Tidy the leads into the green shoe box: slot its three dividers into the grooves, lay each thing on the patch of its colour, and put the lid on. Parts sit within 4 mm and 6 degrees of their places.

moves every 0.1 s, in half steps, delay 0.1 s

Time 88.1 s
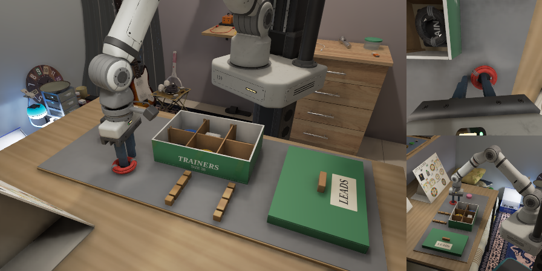C533 R451610390500600500475500403029e491488443

hold
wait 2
R500476500
R500446500
R500406500
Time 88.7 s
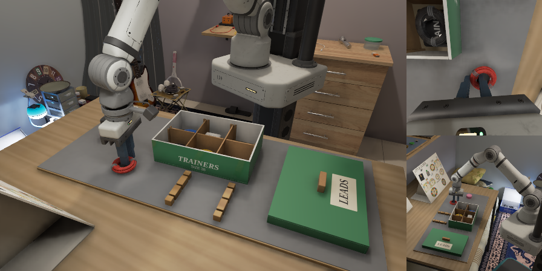C533 R451609390500600500475500403020e492488443

R510390502500504500500
R547402508503514500500
R589436517504528499500
R623472523506538497500
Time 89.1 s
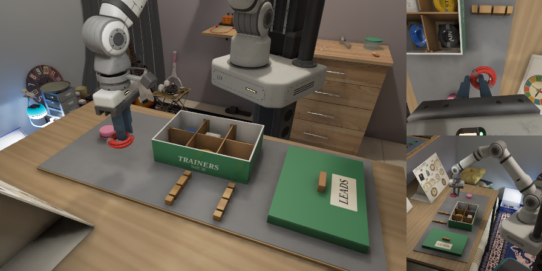C533 R457588391500600501469501405020e502473451

R633496525506542497500
R638508525507544496500
R640510526506544494500
R640510526506544494500
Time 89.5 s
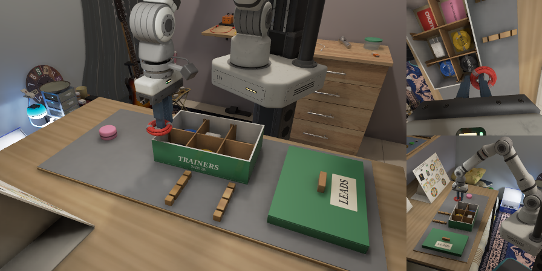C533 R480586395502600504446504416020e512467454

R640510526506544494500
R640510524504544493500
R638510522504542493500
R623508520503538494500
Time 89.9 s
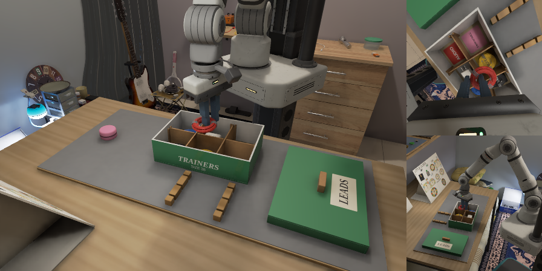C533 R508587400507600506423509437020e524462456

R602506516501532496500
R569506511501522496500
R542504506501514496500
R518504502
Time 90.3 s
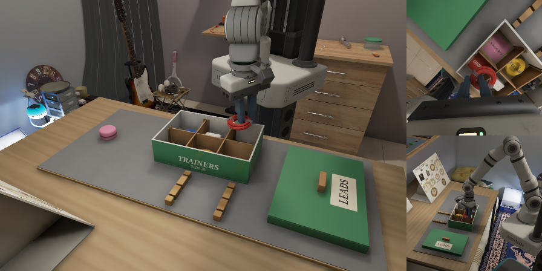C533 R529588404511599506411512455020e532459458

hold
hold
R500502500
hold
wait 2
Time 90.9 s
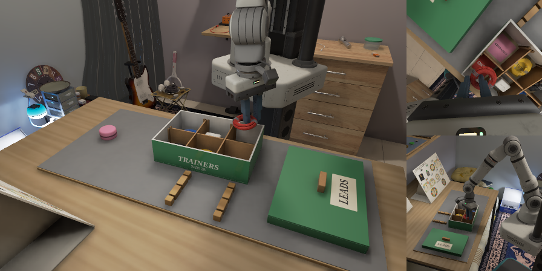C533 R531589405512599506410514458020e533459458

R501520499499500499508
R501540499
R501562499
R500568500
R500562500
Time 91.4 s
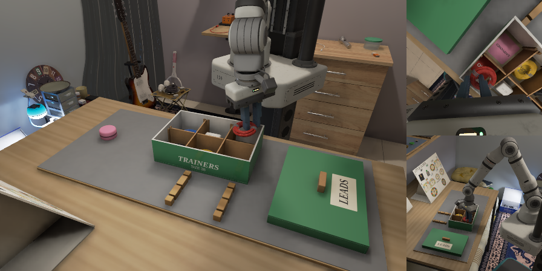C533 R531597404513599505410514458020e532464450

R500550500
R500536500
R500528500
R500516500
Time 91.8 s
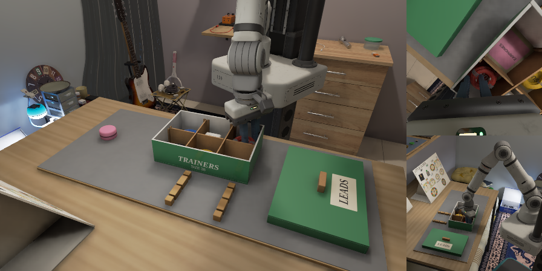C533 R531606404513599505410514458020e531468445

hold
hold
R500502500500500500510
R500502500500502500503
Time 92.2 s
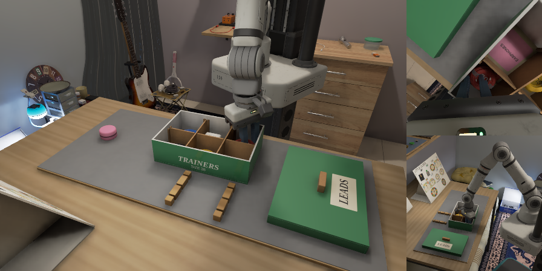C533 R531607404513599505410514458020e531469444

hold
R501502501500500500500
hold
R500502500
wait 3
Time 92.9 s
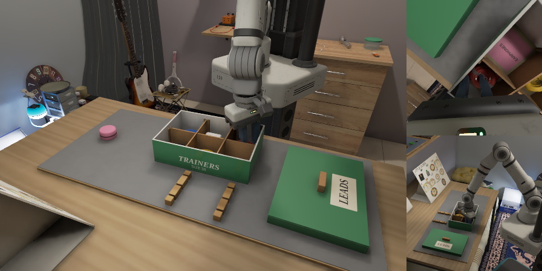C533 R531607404513599505410514458023e531469444

hold
R500474500
R500440500
R493402501
R477390505499500501539
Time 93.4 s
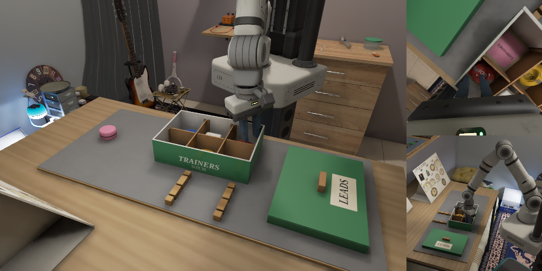C533 R531600404513599505410514458023e531466448

R432420510
R388464519499500504500
R358498523500502506500
R352508526498502507500
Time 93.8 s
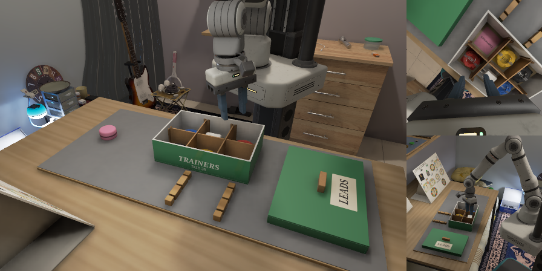C533 R516586407511599504410512458047e528458461

R352512526
R351514524497500506500
R351514524498500507500
R352512526498500507500
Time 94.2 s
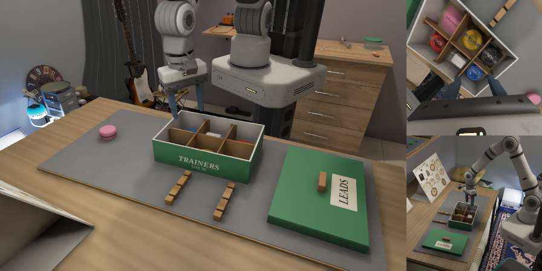C533 R486587411508600502409508459062e515460463

R352512526498500507500
R352514526498500507500
R352514526498500507500
R357514524498500507500
